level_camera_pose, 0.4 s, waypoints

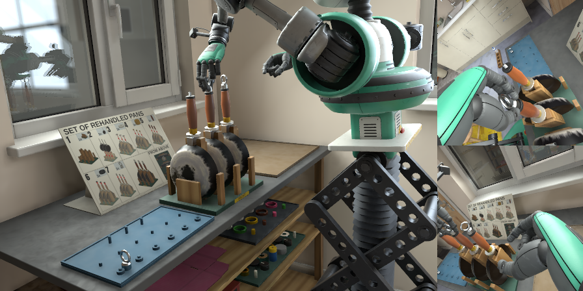R 186 107 1472, -50 47 -72, -82 0 57, 21, tips 14 22 125, 15 72 126, 6 43 74, -10 40 66, -22 39 59. L -41 129 1278, 1 100 2, 44 -2 90, 13, tips 15 -33 124, 24 -60 125, 6 -62 125, -10 -40 59, -21 -40 53. Base. Camera 490, -1 25 97, 100 6 0
R547527618450547428418500557021t500500500i500500500m500500500r500500500l500500500 L490532569501600502544498590013t500500500i500500500m500500500r500500500l500500500 B500500500

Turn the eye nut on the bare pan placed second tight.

Rl500501500 L490532569501600501582498558000t501484495i498507498m500509496r500499498l500498498
